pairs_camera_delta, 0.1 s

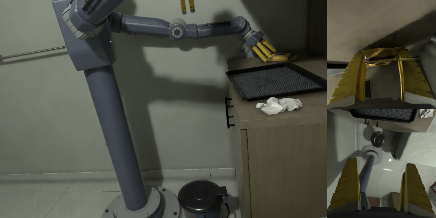R 96 -368 915, 18 91 38, -8 39 -92, 110. L 590 -291 1311, 71 71 -4, 52 -47 71, 85. Camera 1252, -18 -91 -37

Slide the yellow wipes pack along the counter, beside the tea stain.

L: position x=-3 y=-1 z=-1 rotation rx=-0.3 ry=+0.0 rz=+0.1 grip=-2
